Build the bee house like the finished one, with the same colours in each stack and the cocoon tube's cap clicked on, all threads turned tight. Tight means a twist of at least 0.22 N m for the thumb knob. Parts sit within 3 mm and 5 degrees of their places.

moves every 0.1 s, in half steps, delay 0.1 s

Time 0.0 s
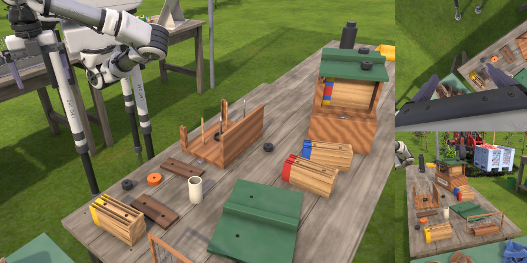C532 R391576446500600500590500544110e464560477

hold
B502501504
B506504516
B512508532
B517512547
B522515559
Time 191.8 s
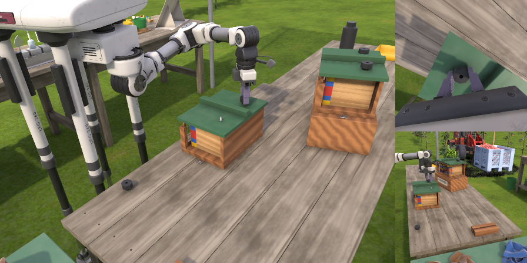C532 R538625501500600500499500400033e490581576

R499500503500622500500e496496502
R499500503500620500500
R499500503500620500500e496496502
R499500503502620499500
R499500503502620499500e496496502
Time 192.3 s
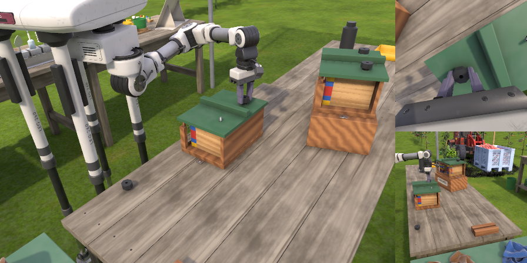C532 R538625501500600500412500452033e490582576

R500500504500620500500e495494503
R500500504502620499500
R500500504502620499500e496494502
R500500504500620500500e498498501
R500500504500620500500e498500501
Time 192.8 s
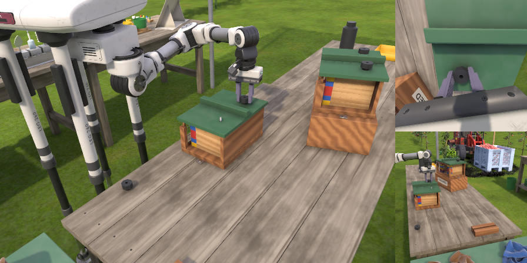C532 R538625501500600500415500553033e490582576

R502500504502620499500e496496502
R502500504502620499500
R502500504500620500500e498498501
R502500504500620500500e496496502
R501500502502620499500
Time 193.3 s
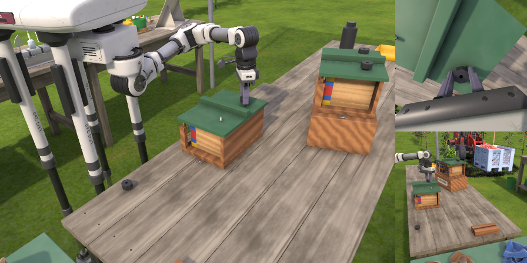C532 R538625501500600500504500600033e490582576

R501500502502614499500
R501500502500574500500
R501500502500530500500
hold
hold
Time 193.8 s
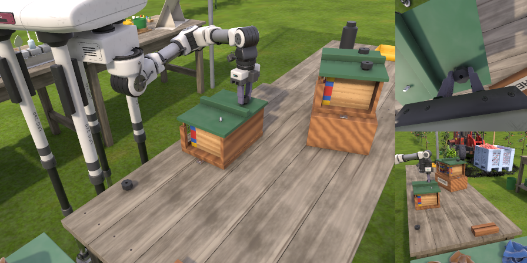C532 R538625501500600500571500570033e491585576

R501500502500500500510
hold
hold
hold
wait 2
R500500500500492500500
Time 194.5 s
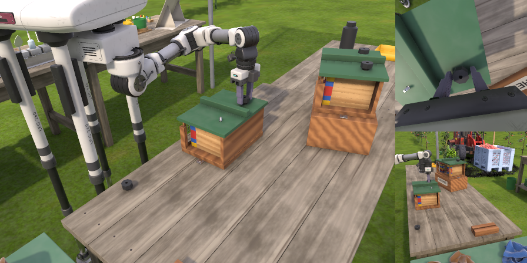C532 R538625501500600500572500570043e491585576

R500500500500452500500
R500500500500410500500
R500500500500384500500
R499500498500380500500e486456498
R499500498500380500500
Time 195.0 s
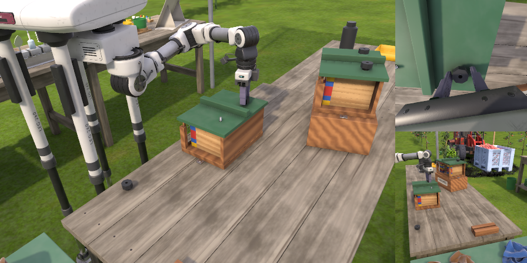C532 R538625502500600500527500596043e490581576

R500500500500380500500
R500500500500380500500
R501500502500380500500e492482497
R500500500499380498500e495490498
R500500500499380498500e500502500
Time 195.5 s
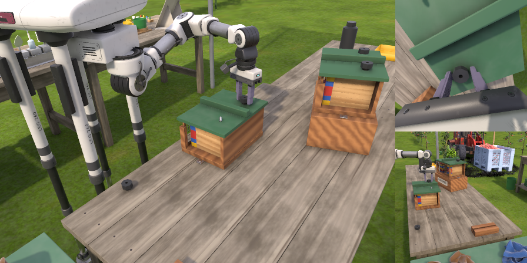C532 R538625501500600500430500571043e486571575

R500498500500380500500e500498500
R500500500500380500500e499494498
R500500500500380500500e500500500
R500500500500380500500e500500500
R500500500500380500500e504508500
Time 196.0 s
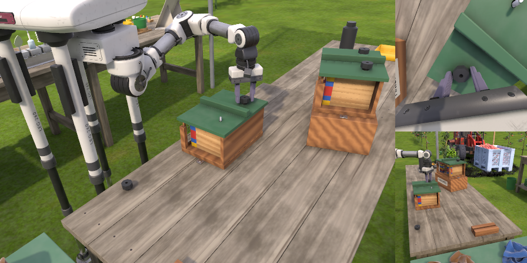C532 R538625502500600501404500474043e486571575

R500500500500380500500
R499500498499380498500e499504503
R500500500499378498500e498498501
R500500500500380500500e504512503
R500500500500380500500
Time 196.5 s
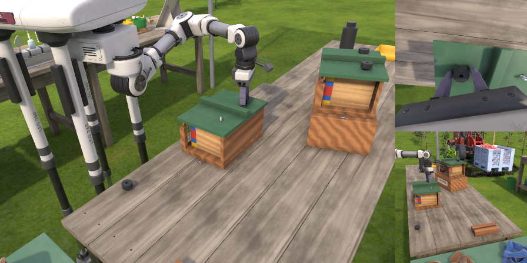C532 R538625501500600500476500403043e486571575

R499500498500380500500e502502499
R500500500500378500500e498498501
R500500500500380500500e504512503
R501500502500380500500e498500501
R500500500500380500500e494488501
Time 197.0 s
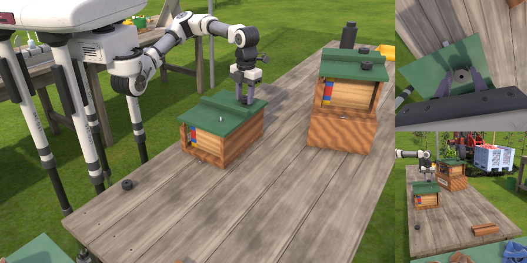C532 R538625501500600500573500431043e486571575

R500500500500386500460e498496501
R499500498500426500460
R500500500500470500460
R500500500
R500500500500500500467
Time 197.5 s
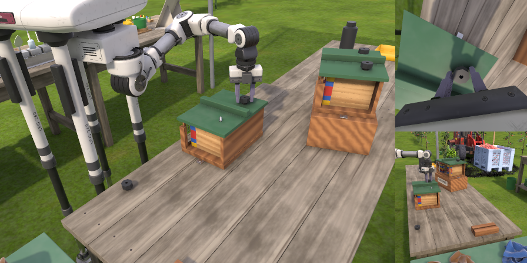C532 R538625501500600500600500500033e486570575

hold
R500500500500508500500e504510503
R500500500500548500500e509526504
R500500500500592500500
R500500500500616500500
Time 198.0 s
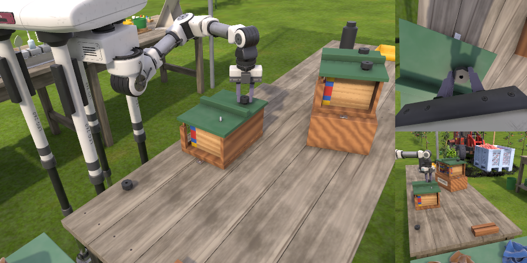C532 R538625501500600500598500478033e487573575

R498500501500618500500
R498500501500620500500
R498500501500620500500e505518502
R498500501500620500500e504506498
R498500501500620500500
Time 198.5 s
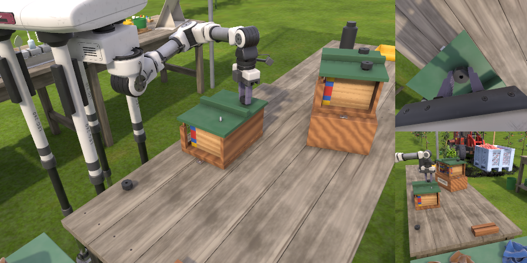C532 R539625501500600500530500405033e490581576

R498500501500622500500e498498501
R497500504500622500500
R497500504502620499500e496496502
R497500504502620499500e496490500
R497500504502620499500
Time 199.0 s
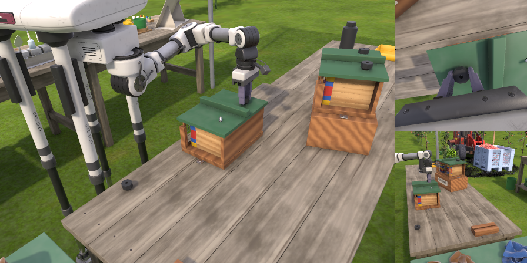C532 R538625501500600500432500427033e490582576

R499500503502620499500e496494502
R500500504502620499500e498498501
R500500504502620499500e498500501
R500500504502620499500e496496502
R500500504502620499500
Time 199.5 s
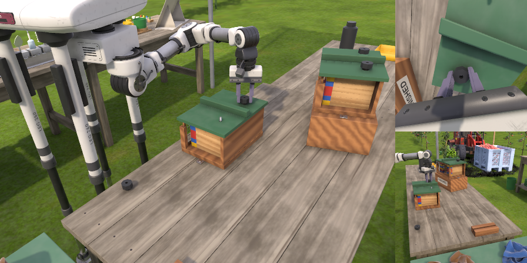C532 R538625501500600500403500524033e490582576

R500500504502620499500e499504503
R502500504502620499500e496496502
R502500504502620499500
R502500504502620499500e496494502
R502500504502620499500e496494502
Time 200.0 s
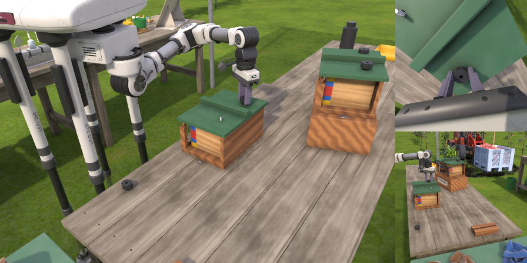C532 R538626501500600500473500596033e490582576

R502500504499620498500
R502500504499620498500
R501500502500612500500
R501500502500574500500
hold
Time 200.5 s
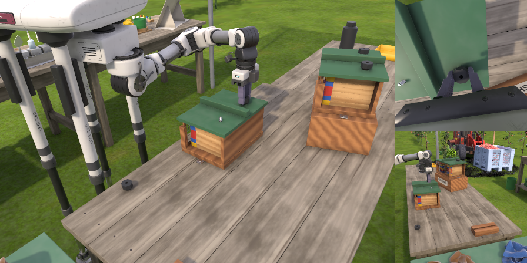C532 R538626501500600500567500574033e491587576

R501500502499506498500
hold
hold
R501500502500498500510
hold
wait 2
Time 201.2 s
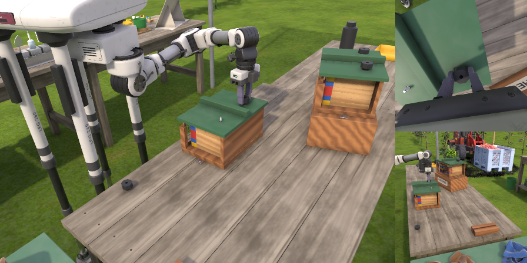C532 R538626501500600500572500570033e492588576

hold
hold
R500500500500492500500
R500500500500454500500
R500500500500410500500e489468501
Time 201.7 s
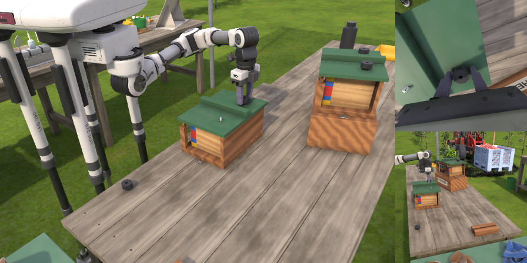C532 R538626501500600500570500571043e492588576

R500500500500386500500
R500500500500380500500
R500500500500380500500
R499500498500380500500
R500500500500380500500
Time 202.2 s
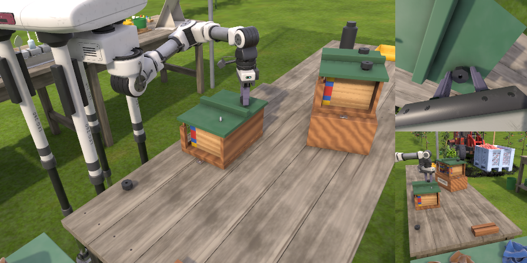C532 R538626501500600500485500599043e489579576

R500500500499380498500
R500498500499380498500e489470496
R500500500500380500500e498488496
R500500500500380500500
R500500500500380500500e500502500
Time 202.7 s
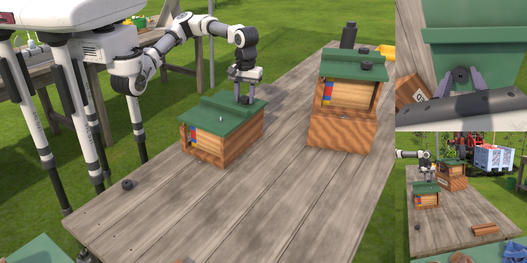C532 R538625501500600501407500536043e486571575

R500498500499378498500e499502503
R502500499497378499500e505514502
R500500500500380500500
R499502498500380500500e503506501
R500500500500380500500e498498501
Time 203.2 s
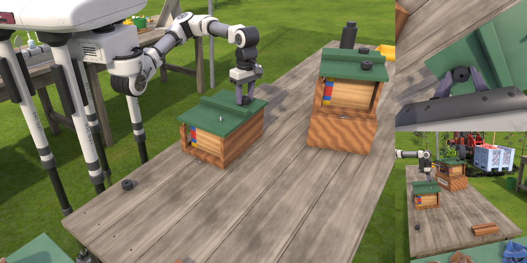C532 R538626501500600500423500436043e486571575

R500502500500380500500e501506502
R501498502500380500500e497496499
R499500498500380500500e503506501
R500500500500380500500e499502503
R500500500500380500500e499494498
